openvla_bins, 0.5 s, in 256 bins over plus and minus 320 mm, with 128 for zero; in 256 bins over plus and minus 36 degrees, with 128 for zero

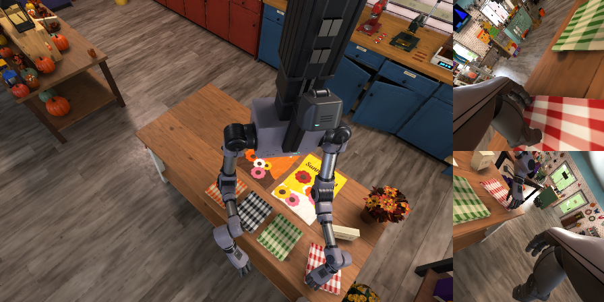R 55 543 1192, -13 73 68, 86 42 -28, 68, tips 15 5 124, 24 88 125, 5 88 125, -14 88 122, -37 88 109. L 470 678 1322, 8 68 73, 91 -34 21, 51, tips 15 -14 124, 24 -81 126, 5 -79 125, -14 -80 122, -35 -80 110. Base. Camera 1494, 0 -56 -83

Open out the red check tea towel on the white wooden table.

128 128 128 128 128 128 182 128 128 128 128 128 128 128 128 128 128 128 128 128 128 128 130 127 129 128 128 128 129 128 127 128 128 129 128 128 128 128 128 128 128 128 128 128 128 128 128
